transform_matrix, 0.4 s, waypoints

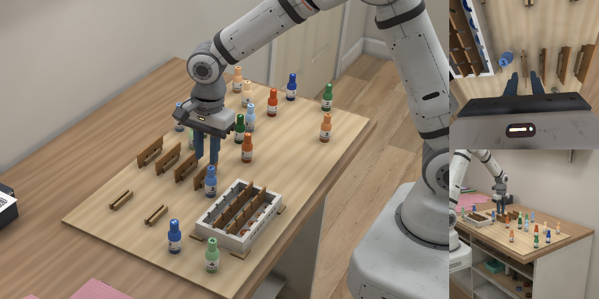R 530 153 79, -1 1 -100, 100 5 -1, 26. Camera -103 1093 894, 43 -69 -58, -84 -55 3
matrix: -0.047 0.999 -0.008 0.530 0.999 0.047 0.005 0.153 0.006 -0.007 -1.000 0.079; gripper: 0.026

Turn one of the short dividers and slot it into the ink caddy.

matrix: -0.048 0.999 -0.004 0.530 0.999 0.048 0.004 0.153 0.005 -0.004 -1.000 0.046
